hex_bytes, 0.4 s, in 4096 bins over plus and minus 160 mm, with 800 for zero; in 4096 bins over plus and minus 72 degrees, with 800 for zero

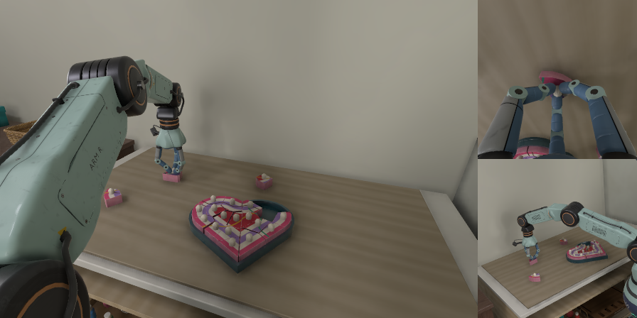R -215 406 826, -1 100 1, 93 0 36, 8, tips 0 -12 143, 11 5 143, -11 6 143. Base. Camera 452, 1 40 92, 100 -2 0

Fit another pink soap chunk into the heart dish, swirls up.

7E78147CC8007FF807FFF8008008007FE80680E800800800800800800
